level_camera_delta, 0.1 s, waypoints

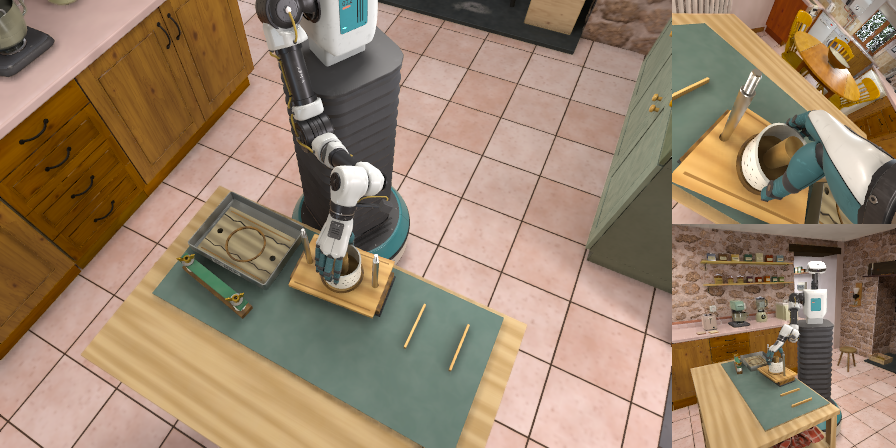R -36 1042 533, 3 100 -2, -39 -1 -92, 96, tips 15 -10 124, 22 104 125, 4 102 126, -13 98 122, -27 99 105. Base. Camera 1167, -4 85 53, 100 5 0

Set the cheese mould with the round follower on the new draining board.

R500507500501502500487t500528503i499484504m502487500r501496501l500500500 B499500500
